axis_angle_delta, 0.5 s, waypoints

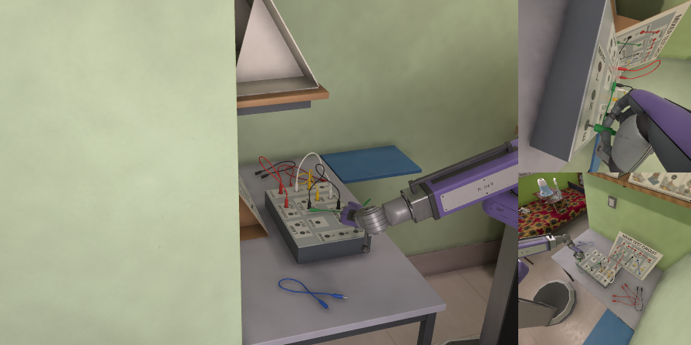R 366 -386 898, -75 -27 -60, 34 -94 0, 0, tips 16 39 104, 19 58 105, 7 33 70, -8 29 65, -17 31 57. Base. Camera 1577 698 1928, -53 -71 -47, -80 60 0

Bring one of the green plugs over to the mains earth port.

position: 0.0 0.1 -1.1; rotation: 0.99 0.11 -0.08 0.3; gripper: 0.0; thumb: 0.5 1.7 -1.6; index: 0.3 -1.6 -1.0; middle: 0.0 0.0 0.0; ring: 0.0 0.0 -0.2; little: 0.1 0.0 0.1
base: 0.0 0.0 0.0
